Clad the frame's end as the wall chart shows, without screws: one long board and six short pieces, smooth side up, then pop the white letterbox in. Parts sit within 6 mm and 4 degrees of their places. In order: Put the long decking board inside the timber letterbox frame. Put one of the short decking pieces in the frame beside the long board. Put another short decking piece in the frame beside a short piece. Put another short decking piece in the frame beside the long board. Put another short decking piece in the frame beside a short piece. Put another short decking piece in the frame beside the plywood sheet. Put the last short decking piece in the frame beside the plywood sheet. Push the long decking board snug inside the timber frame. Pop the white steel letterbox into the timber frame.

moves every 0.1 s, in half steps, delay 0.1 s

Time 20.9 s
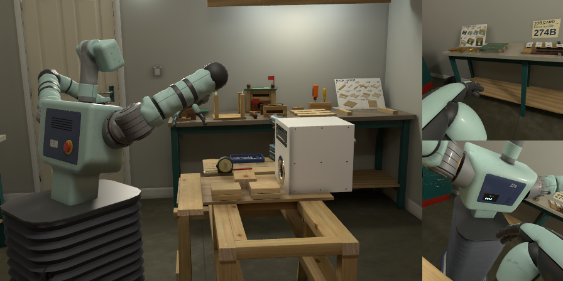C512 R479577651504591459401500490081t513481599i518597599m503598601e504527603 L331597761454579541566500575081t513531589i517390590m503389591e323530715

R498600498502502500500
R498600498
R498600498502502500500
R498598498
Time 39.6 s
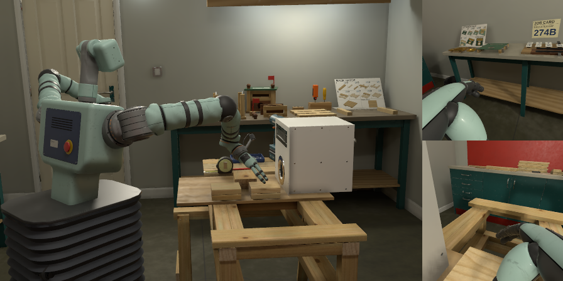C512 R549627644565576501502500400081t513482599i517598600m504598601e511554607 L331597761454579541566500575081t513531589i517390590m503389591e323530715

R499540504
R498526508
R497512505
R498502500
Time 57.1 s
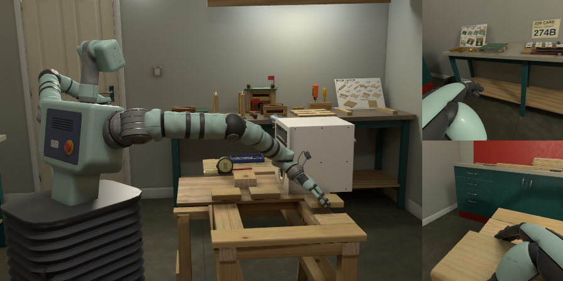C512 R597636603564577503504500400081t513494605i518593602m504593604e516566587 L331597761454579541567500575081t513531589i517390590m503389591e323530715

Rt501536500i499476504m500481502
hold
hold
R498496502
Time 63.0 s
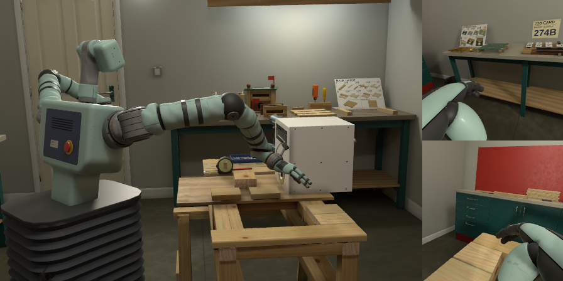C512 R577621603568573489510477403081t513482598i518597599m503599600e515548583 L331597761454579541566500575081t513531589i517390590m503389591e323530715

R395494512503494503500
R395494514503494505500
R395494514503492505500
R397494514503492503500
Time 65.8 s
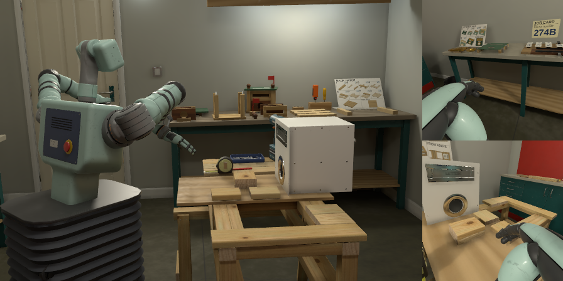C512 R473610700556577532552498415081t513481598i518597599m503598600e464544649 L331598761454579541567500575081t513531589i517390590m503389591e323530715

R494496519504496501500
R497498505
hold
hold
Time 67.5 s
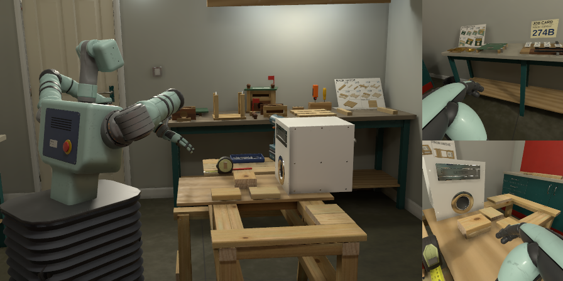C512 R472610704555577534552500415081t513481598i518597599m503598600e463550648 L334598762455579542568500573081t513531589i517390590m503389591e324530716

B479512442
B480512443
B482510449
B486507461
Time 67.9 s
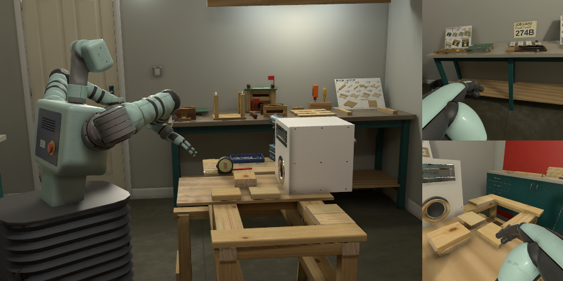C512 R477609685560576525538500407081t513481598i518597599m503598600e460550632 L350597764462579549579500561081t513531589i517390590m503389591e334530721

B493504479
B500500488
B507496480
B513492464
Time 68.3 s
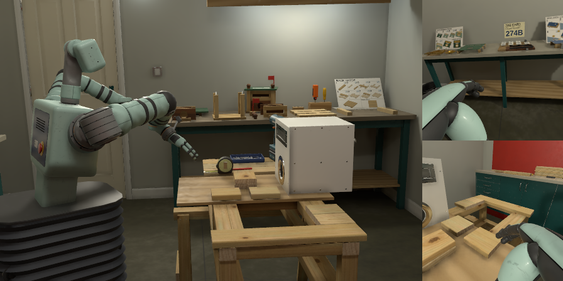C512 R480609676562576519530500405081t513481598i518597599m503598600e459550624 L360598765467579552584500554081t513531589i517390590m503389591e341530723

R505500495 B517488450
B520486442
R499496494500500500500 B520486442
B517488450
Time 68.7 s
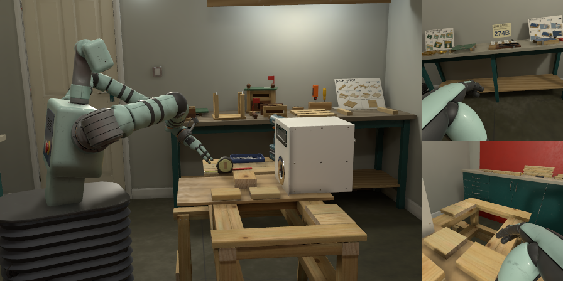C512 R499610659564577511516500401081t513481598i518597599m503598600e470550610 L393598764474579556591500542081t513531589i517390590m503389591e368530725

B513491462
B507496480
hold
hold
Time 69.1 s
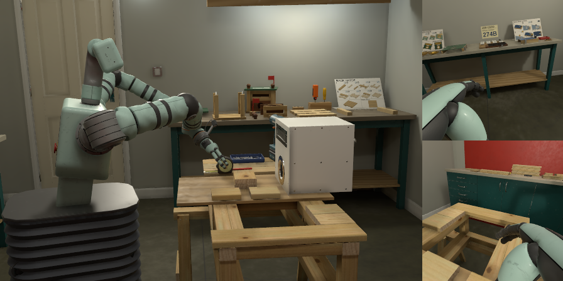C512 R512610642564577503505500400081t513481598i518597599m503598600e477550599 L419597760480578559595500531081t513531589i517390590m503389591e388530724

hold
hold
hold
hold
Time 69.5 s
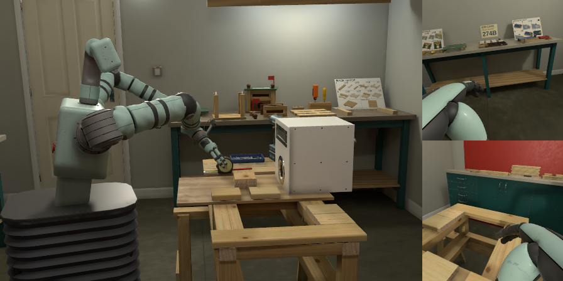C512 R511609643565576503505500400081t513481598i518597599m503598600e477550598 L418598760481579559595500531081t513531589i517390590m503389591e389530724

hold
hold
hold
R499476496
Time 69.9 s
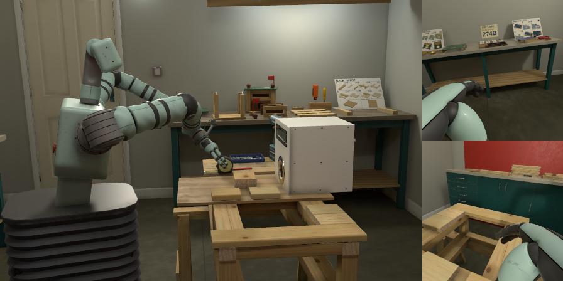C512 R512610643564576503505500400081t513481598i518597599m503598600e477550598 L418598760481579559595500531081t513531589i517390590m503389591e388530724

R499464496e491470504
R499504496e488490510
R497556495500502500500
R497584495
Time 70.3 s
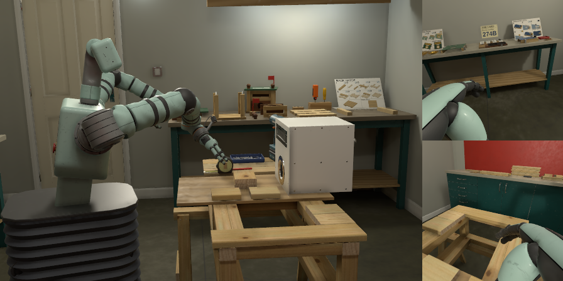C512 R512608643564576503505500400081t513481598i518597599m503599600e476546599 L418597760481579559595500531081t513531589i517390590m503389591e388530724

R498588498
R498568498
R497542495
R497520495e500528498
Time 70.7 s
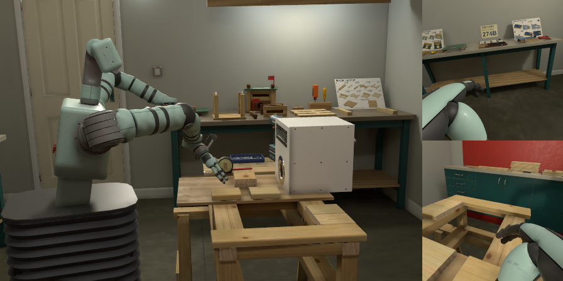C512 R512626643564577502504500400081t513481598i518597599m503598600e475560602 L419598760481579559595500531081t513531589i517390590m503389591e388530724

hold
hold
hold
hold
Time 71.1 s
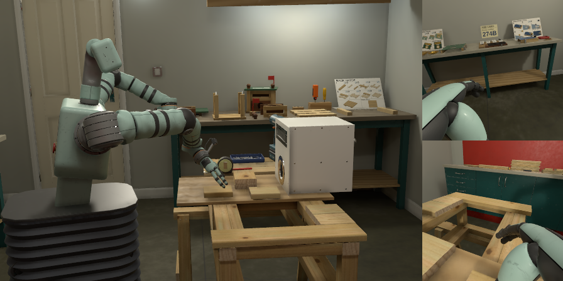C512 R511629642564576502504500400081t513481598i518597599m503598600e475563601 L418597760481579559595500531081t513531589i517390590m503389591e388530724

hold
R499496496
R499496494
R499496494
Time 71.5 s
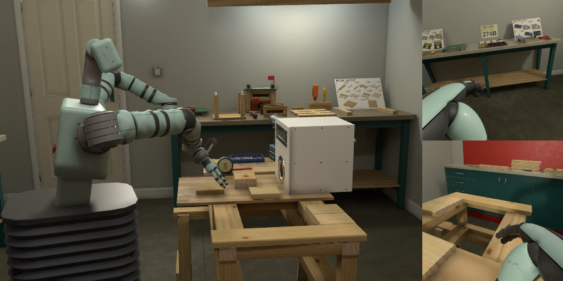C512 R511629642564577502504500400081t513481598i518597599m503598600e476563601 L418598760481579559595500531081t513531589i517390590m503389591e388530724

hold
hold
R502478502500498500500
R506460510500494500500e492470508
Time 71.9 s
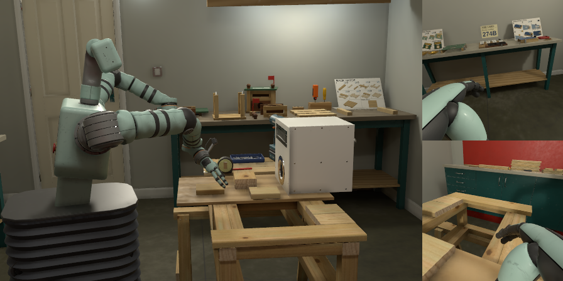C512 R512628642564576502504500400081t513481598i518597599m503598600e476562601 L418598760481579559595500531081t513531589i517390590m503389591e388530724

R511458517500484500500
R514466521500474500500
R516478522500468500500
R516488520502464500500
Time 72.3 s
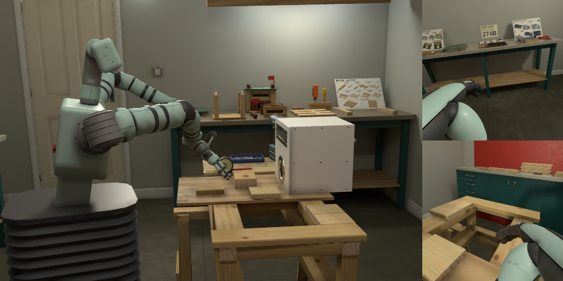C512 R514621646564577510516500401081t513481598i518597599m503598600e476556601 L418598760481579559595500531081t513531589i517390590m503389591e388530724

R514492519502464500500
R514492519500464500500
R514494519500464500500
R514494519500464500500
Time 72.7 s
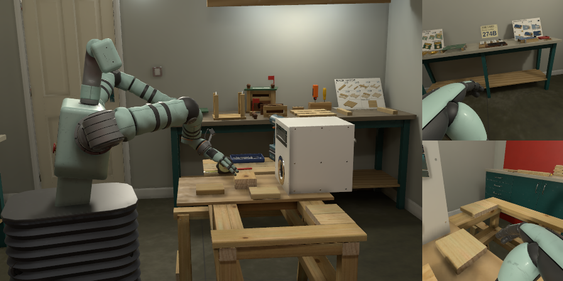C512 R518620652558577527542500409081t513481598i518597599m503599600e479553597 L419598760481579559595500531081t513531589i517390590m503389591e388530724

R514496519500464500500
R516496520502464500500e512494482
R517496518502466500500
R516496520502464500500
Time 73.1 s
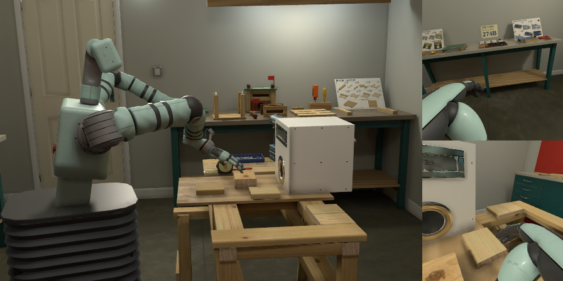C512 R521619657549577541565500424081t513481598i518597599m503599600e482551593 L419598760481579559595500531081t513531589i517390590m503389591e388530724

R516496520500464500500e514500481
R516496520500464500500e509494486
R516498520502464500500e509496488
R516498520502464498500e507496487
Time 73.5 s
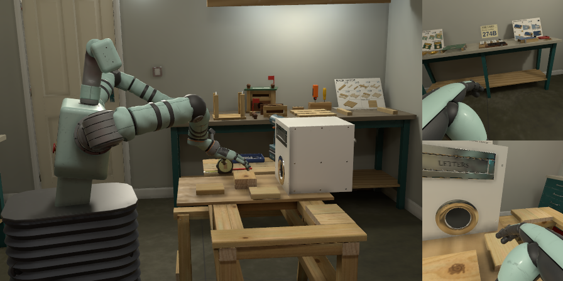C512 R524619663536577553583500444081t513481598i518597599m503599600e485550589 L418598760481579559595500531081t513531589i517390590m503389591e388530724

R517500518502464500500
R517498518502464500500
R516500520500464500500
R518500522500466500500
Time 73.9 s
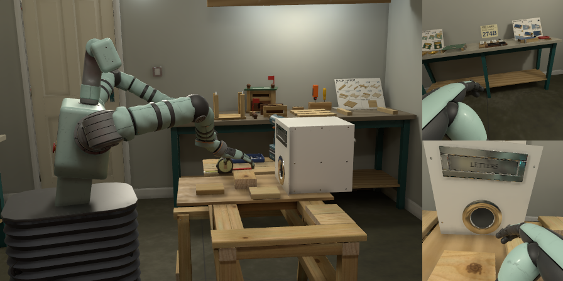C512 R528620668520577561595500469081t513481598i518597599m503599600e487551585 L418598760481579559595500531081t513531589i517390590m503389591e388530724

R518502522502468500500
R519506525502470500500
R518508522502476500500
R514508519502486500500
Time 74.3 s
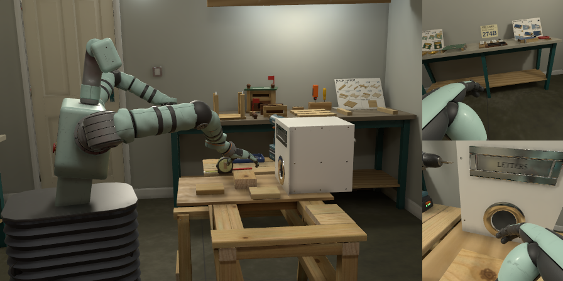C512 R531621674504577563600500493081t513481598i518597599m503599600e489556583 L418598760481579559595500531081t513531589i517390590m503389591e388530724

R508504510502494498500
hold
hold
R498496498500500500500
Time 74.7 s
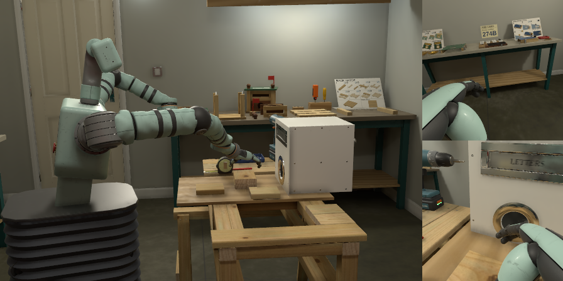C512 R533623677500577564600500500081t513481598i518597599m503599600e488560584 L419598760481579559595500531081t513531589i517390590m503389591e388530724

hold
hold
R495514495
R493532494
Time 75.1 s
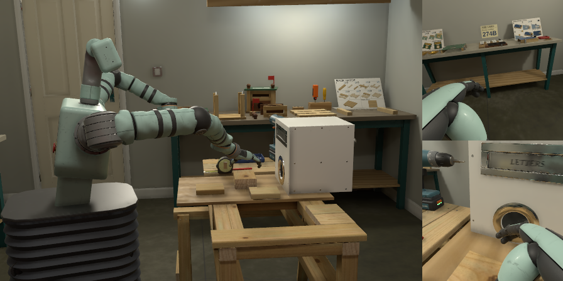C512 R533623677500577564600500500081t513481598i518597599m503599600e488560584 L418598760481579559595500531081t513531589i517390590m503389591e388530724

R493542496
R493542496
R489536495
R486524497
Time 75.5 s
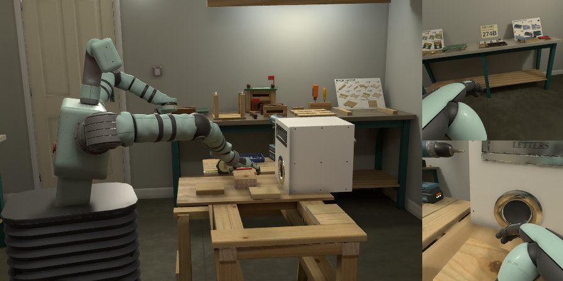C512 R532632677499577564600500500081t513481598i518597599m503599600e487566585 L419598760481579559595500531081t513531589i517390590m503389591e388530724

R491510496
R495500497
hold
hold
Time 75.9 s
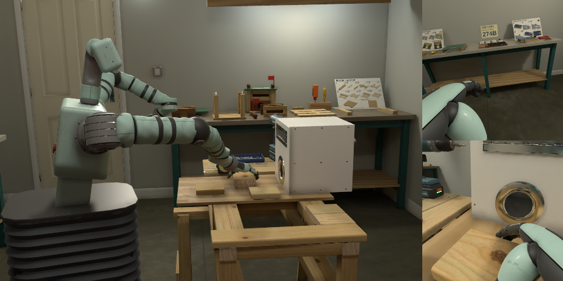C512 R531636677500577564600500500081t513481598i518598599m503599600e487569586 L418598760481579559595500531081t513531589i517390590m503389591e388530724

Rt500502501m500497502
Rt500504502m500495503
Rm500495503
Rt500502502
Rt500501501m500500499
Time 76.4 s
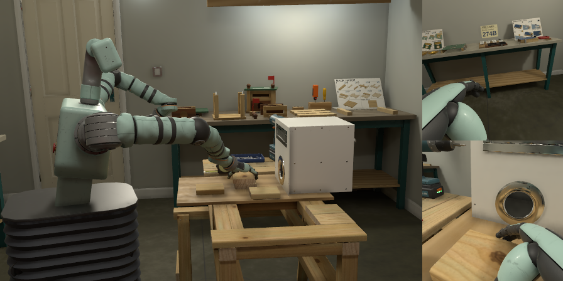C512 R531636677500577564600500500081t513485600i518597599m503595603e487569586 L418598760481579559595500531081t513531589i517390590m503389591e388530724

Rt500501501m500501499
Rt500502501
Rt500504502
Rt500504502
Rt500504502
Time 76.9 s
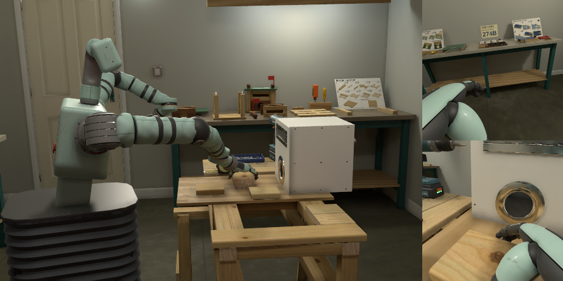C512 R531636677500577564600500500081t512487602i518597599m503595602e487569586 L418598760481579559595500531081t513531589i517390590m503389591e388530724

Rt500504502
Rt501500500i500499500
Rt500506502i500495502m500497501
Rt500506502
Rt500507502i500496502
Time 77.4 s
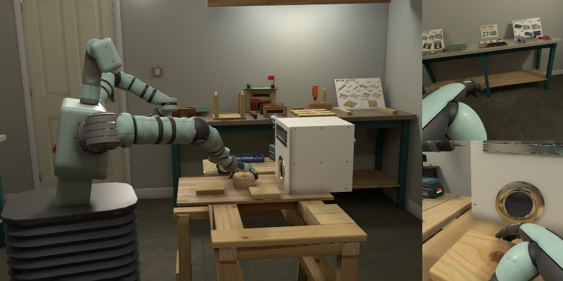C512 R531636677500577564600500500081t513491604i518595600m503595602e487569586 L418598760481579559595500531081t513531589i517390590m503389591e388530724

Rt500508502i500496502m500497501
Rt500510502i500494502m500495501
Rt499511503i500493503m500494502
R498492498t499511502i499492503
R499486496t499512502m500494501
R497480493t500514503i499491503
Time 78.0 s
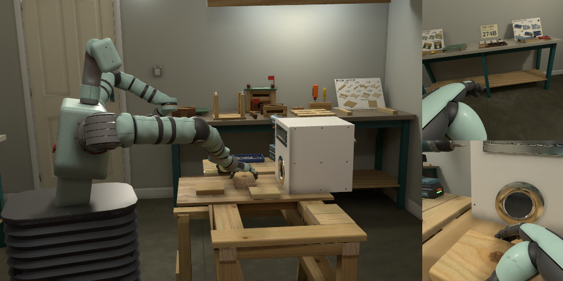C512 R531635677500577564600500500081t513492604i518594601m503594603e487568586 L418598760481579559595500531081t513531589i517390590m503389591e388530724

R495478487t501514503i500491503m501493501
R490474469500506500500t501515503i500490503
R487472448500514500500t501518503m501492501
R482478433500524500500t500515502i500491503m500493502
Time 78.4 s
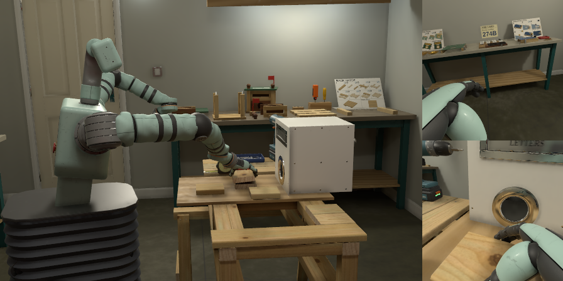C512 R530631674501577564600500498079t513499606i518589603m504591604e489564582 L419598760481579559595500531081t513531589i517390590m503389591e388530724

R480488424500532500500t500515498i500488504m500490502
R479490426500532500500t499487497i500499501m500496501
R488494452500520500500t500485497i500497499m500495500
Rt500487498i500501499m500496500
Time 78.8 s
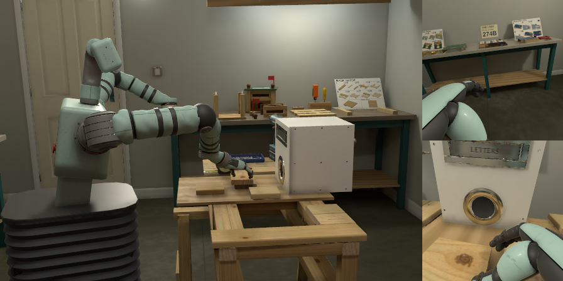C512 R527628659515576563597500478053t513514607i518578607m504581606e493556574 L418597760481579559595500531081t513531589i517390590m503389591e388530724

Rt500498499i500498499
R498496498500500500500t500502500i500496500m500495500
Rt500504500i500496500m500496500
Ri500496500m500495500
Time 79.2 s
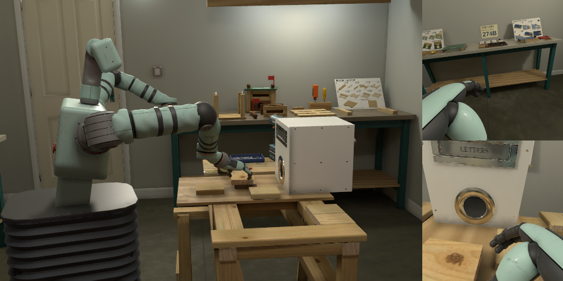C512 R527628657517576562597500475063t513502605i518577605m504576606e493555574 L419598760481579559595500531081t513531589i517390590m503389591e388530724

Ri500496500m500495500
R498498498t500503500i500496500m500495500
Rt500503500i500496500m500495500
Rt500503500i500496500m500495500
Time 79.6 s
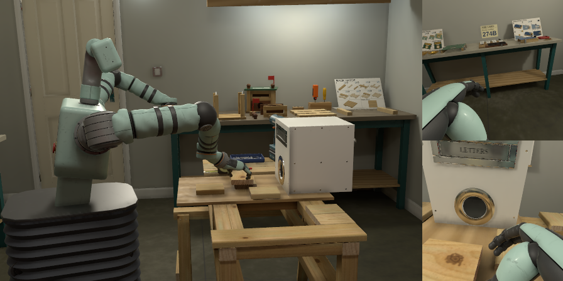C512 R527628657517576562597500475054t513505605i518572605m504570606e493555574 L418598760481579559595500531081t513531589i517390590m503389591e388530724

Rt500503500i500495500m500494500
Rt500504500i500495500m500494500
Ri500495500m500494500
Rt500504500i500495500m500494500
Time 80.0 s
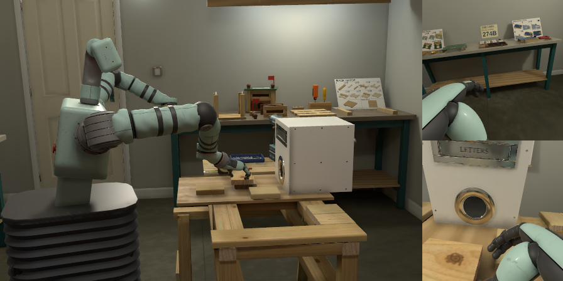C512 R527628657517576562597500475044t513509605i517566606m504564606e493555574 L418598760481579559595500531081t513531589i517390590m503389591e388530724

Rt500504500i500495500m500494500
Rt500504500i500494500m500494500
Rt500505500i500494500m500494500
Rt500505500i500494500m499494500
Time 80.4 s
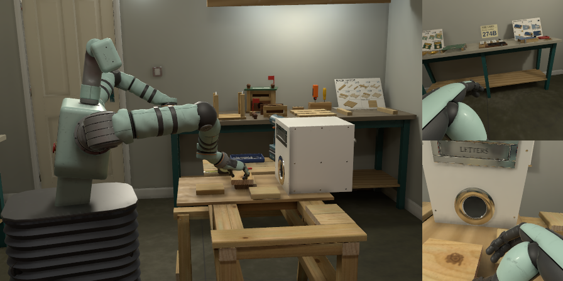C512 R527628657517576562597500475033t513513605i517560606m504557606e493555574 L418598760481579559595500531081t513531589i517390590m503389591e388530724

Rt500506500i500494500m499494500
Rt500506500i500494500m500494500
Rt500506500i500494500m500494500
Rt500506500i500494500m500494500
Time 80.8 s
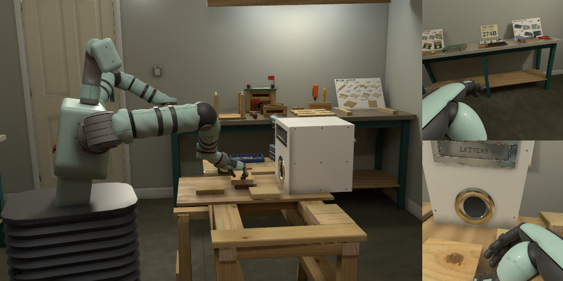C512 R527628657517576562597500475020t513519605i517553606m503549606e493555574 L418598760481579559595500531081t513531589i517390590m503389591e388530724

Rt500506499i500494499m500494499
Rt500506499i500493499
Rt500506500i500494500
hold
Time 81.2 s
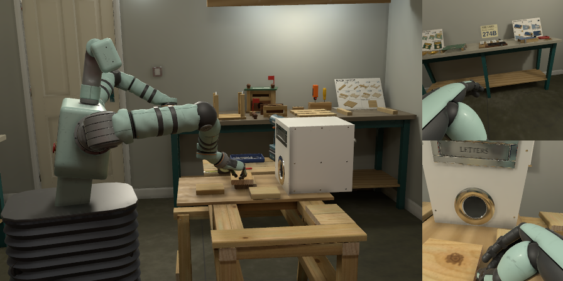C512 R527628657517576562597500475004t513527604i517545605m503542605e493555574 L418598760481579559595500531081t513531589i517390590m503389591e388530724

R500492502t499497500i500510500m500512500
R502486511t499490500i500512500m500519501
R502484517t500484500i500519500m500521500
R502484521500498500500t500482500i500522500m500520500
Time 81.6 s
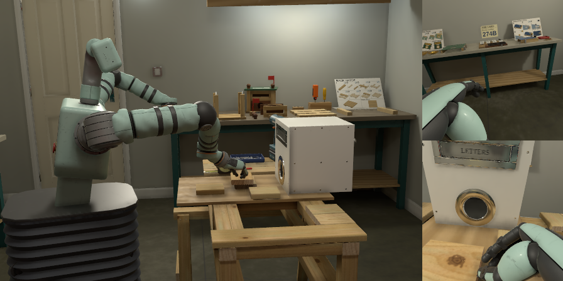C512 R527627658517576563597500475012t513526605i518549606m503551605e493555575 L418597760481579559595500531081t513531589i517390590m503389591e388530724

R502484521500496500500t500481500i500522500m500518500
R502486519500494500500t500481500i500521500m500518500
R502488519500492498500t500482499i500516500m500518500
R502492517500490500500t500482496i500517496m500518497
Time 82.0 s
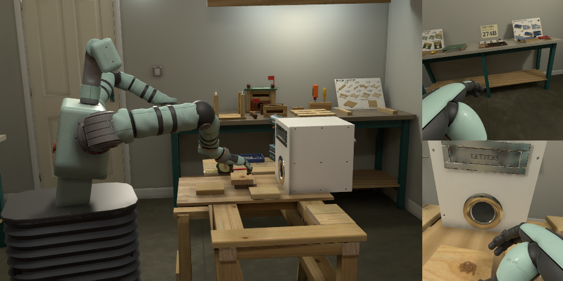C512 R528625663515577563597500477059t512504605i518576606m503575606e491555577 L418598760481579559595500531081t513531589i517390590m503389591e388530724

R503494515502490500500t500483494i500516494m500517495
R503494513502492500500i500512494
R502494511500492500500
R502494511500490500500
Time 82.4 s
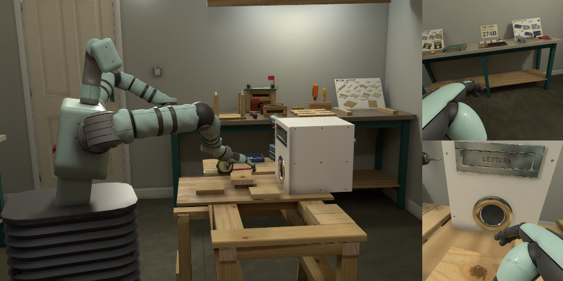C512 R528624667510576564599500484081t513484600i518595601m503596602e491556578 L419598760481579559595500531081t513531589i517390590m503389591e388530724

R501496513500490500500
R501496513500492500500
R501496515500492500500
R501494513500492498500
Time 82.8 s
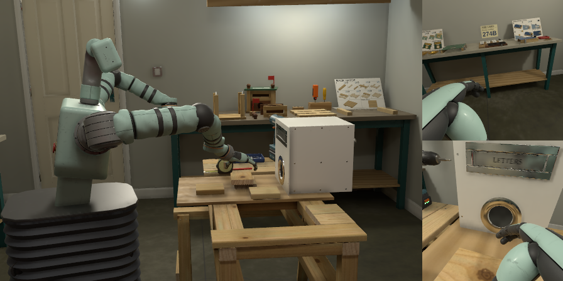C512 R529623671506577564600500491081t513481599i518597599m503598601e491557579 L418598760481579559595500531081t513531589i517390590m503389591e388530724

R504494511502492498500
R501496513502490500500
R500496508
R500496502500498500500
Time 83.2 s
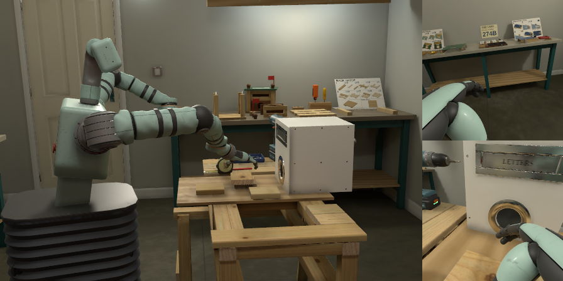C512 R530623674501576564600500498081t513481599i518598599m503598601e490559581 L418598760481579559595500531081t513531589i517390590m503389591e388530724

hold
hold
R495512497
R495530497500498500500
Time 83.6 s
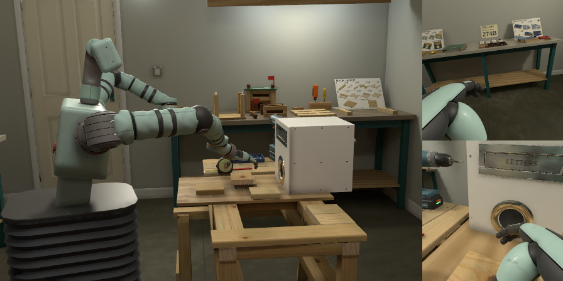C512 R530623675501577564600500499081t513481599i518598599m503598601e490559581 L418598760481579559595500531081t513531589i517390590m503389591e388530724

R495542497
R495542497
R489534495
R486522497
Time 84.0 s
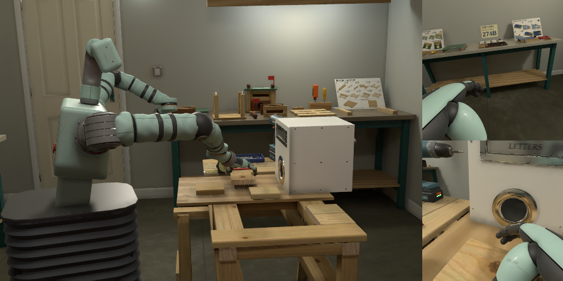C512 R529632675500577564600500500081t513481599i518598599m503598601e489565582 L419598760481579559595500531081t513531589i517390590m503389591e388530724

R488510497
hold
hold
hold
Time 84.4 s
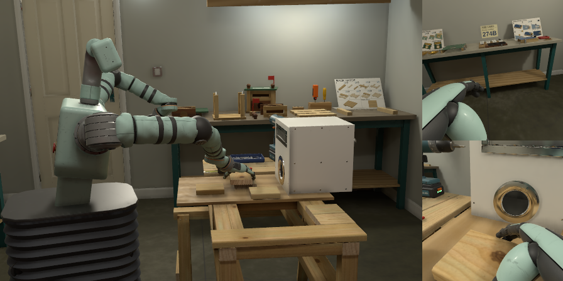C512 R527635675500577564600500500081t513481599i518598599m503598601e489568582 L418598760481579559595500531081t513531589i517390590m503389591e388530724

Rt500506503m500494503
hold
Rm500497502
Rt500504502m500502499
Rt500504502
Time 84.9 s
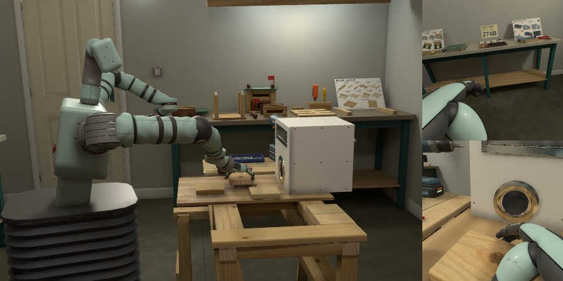C512 R527635675500577564600500500081t513486602i518598599m503594603e489568582 L418598760481579559595500531081t513531589i517390590m503389591e388530724

Rt500504502
Rt500505502
hold
Rt500507502i500496502m500496501
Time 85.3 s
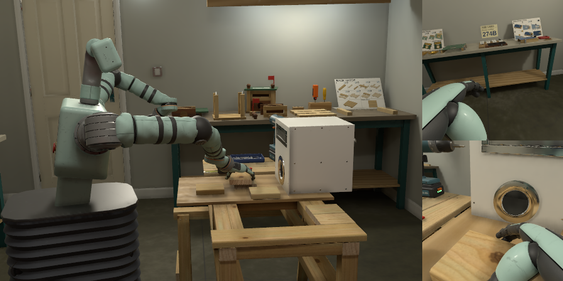C512 R527635675500577564600500500081t513491604i518598599m503596602e489568582 L418598760481579559595500531081t513531589i517390590m503389591e388530724

hold
Rt500507502i500494503m500495502
Rt500508502i500494503m500495502
Rt500510502m500494502
R498498498t500511503i500493503
Rt500512503i499492503m500494502
Rt500513503m500493502
Rt500515503i499491503
Rt499516503
Rt499518503i500490503m500492501
hold
Rt499519503i499489504m500491502
Rt500520503i499488504
